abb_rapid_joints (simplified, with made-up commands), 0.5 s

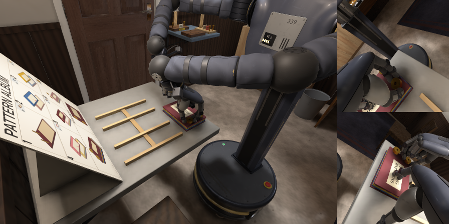R joints 94 53 -118 105 124 -40 -65, 454 -155 36, 2 5 -100, -4 100 5, 96, tips 15 -12 123, 24 106 124, 6 107 125, -10 41 66, -21 39 60. L joints 82 -1 -99 58 113 -105 -135, 469 -8 42, 0 0 -100, 97 -26 0, 22, tips 19 -27 124, 24 -65 126, 6 -62 124, -10 -43 56, -22 -42 51. Torso joints 689. Base. Camera 800 366 451, -42 -67 -61, -86 51 4
T_ROB_R: MoveAbsJ [93.8,53.2,-117.5,104.9,124.5,-39.6,-65.1], v10, fine, tool0;
T_ROB_R: g_MoveTo 96.0;
T_ROB_R: Set_thumb [15.1,-12.1,123.0];
T_ROB_R: Set_index [23.7,105.6,124.3];
T_ROB_R: Set_middle [6.2,106.8,125.3];
T_ROB_R: Set_ring [-9.8,40.6,65.9];
T_ROB_R: Set_little [-21.5,39.1,59.6];
T_ROB_L: MoveAbsJ [81.7,-0.8,-98.6,57.6,113.2,-105.5,-134.9], v10, fine, tool0;
T_ROB_L: g_MoveTo 21.5;
T_ROB_L: Set_thumb [18.8,-27.0,124.2];
T_ROB_L: Set_index [23.7,-64.6,125.6];
T_ROB_L: Set_middle [5.7,-62.3,124.3];
T_ROB_L: Set_ring [-10.5,-42.9,56.1];
T_ROB_L: Set_little [-22.2,-41.9,51.1];
Set_torso [688.7];
Set_base [0.0,0.0,0.0];

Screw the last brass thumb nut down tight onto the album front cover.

T_ROB_R: MoveAbsJ [94.6,51.3,-119.6,104.3,122.2,-39.7,-62.3], v20, fine, tool0;
T_ROB_R: g_MoveTo 88.2;
T_ROB_R: Set_thumb [15.2,-11.4,123.6];
T_ROB_R: Set_index [23.9,105.0,124.7];
T_ROB_R: Set_middle [5.3,98.9,127.3];
T_ROB_R: Set_ring [-9.8,40.6,66.1];
T_ROB_R: Set_little [-21.1,39.2,59.1];
T_ROB_L: MoveAbsJ [82.7,1.7,-96.7,59.3,116.4,-103.6,-126.8], v30, fine, tool0;
T_ROB_L: g_MoveTo 38.5;
T_ROB_L: Set_thumb [16.3,-19.1,124.2];
T_ROB_L: Set_index [23.7,-73.7,125.6];
T_ROB_L: Set_middle [5.8,-73.6,125.3];
T_ROB_L: Set_ring [-10.3,-40.7,62.6];
T_ROB_L: Set_little [-21.1,-39.5,56.5];
Set_torso [686.1];
